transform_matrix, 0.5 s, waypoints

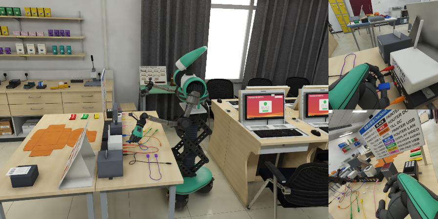R 397 -287 216, -13 91 -40, 99 14 0, 10, tips 17 30 106, 17 65 108, 7 43 74, -10 40 66, -21 39 59. L 571 446 87, 51 0 -86, 0 -100 0, 3, tips 17 -33 106, 21 -59 109, 7 -45 62, -10 -43 55, -22 -42 50. Base. Camera 590 2022 934, -16 -92 -35, -99 16 3
right matrix: -0.055 0.990 -0.130 0.397 0.401 0.141 0.905 -0.287 0.915 -0.002 -0.404 0.216; gripper: 0.010; thumb: 0.017 0.030 0.106; index: 0.017 0.065 0.108; middle: 0.007 0.043 0.074; ring: -0.010 0.040 0.066; little: -0.021 0.039 0.059
left matrix: 0.860 0.005 0.510 0.571 0.006 -1.000 0.000 0.446 0.510 0.003 -0.860 0.087; gripper: 0.003; thumb: 0.017 -0.033 0.106; index: 0.021 -0.059 0.109; middle: 0.007 -0.045 0.062; ring: -0.010 -0.043 0.055; little: -0.022 -0.042 0.050
base: 0.000 0.000 0.000

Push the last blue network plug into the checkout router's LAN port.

right matrix: -0.055 0.990 -0.130 0.397 0.400 0.141 0.905 -0.288 0.915 -0.002 -0.404 0.216; thumb: 0.017 0.029 0.106
left matrix: 0.850 0.054 0.523 0.583 0.046 -0.999 0.028 0.449 0.524 0.000 -0.852 0.086; gripper: 0.000; thumb: 0.019 -0.047 0.099; index: 0.021 -0.044 0.099
